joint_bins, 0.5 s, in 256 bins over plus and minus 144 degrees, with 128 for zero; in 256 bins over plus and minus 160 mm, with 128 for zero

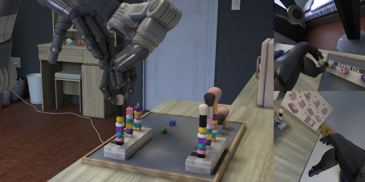R joints 0 28 12 119 2 -111 -12, 460 -245 1097, 0 0 -100, 100 0 0, 96, tips 15 -12 123, 21 106 124, 4 106 125, -13 107 122, -28 104 102. L joints 18 55 -70 70 87 -94 -90, 417 15 965, 0 0 -100, 73 68 1, 21, tips 15 -28 124, 24 -63 125, 6 -64 125, -10 -43 56, -22 -42 51. Torso joints 699. Base. Camera 822 -856 1198, -37 90 -22, 92 38 1

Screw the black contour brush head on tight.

128 128 128 128 128 128 128 255 128 128 128 128 128 128 128 128 128 128 128 128 128 128 128 146 113 123 152 99 145 179 69 128 128 128 128 126 128 128 127 128 128 130 134 128 130 131 128 128 128 128
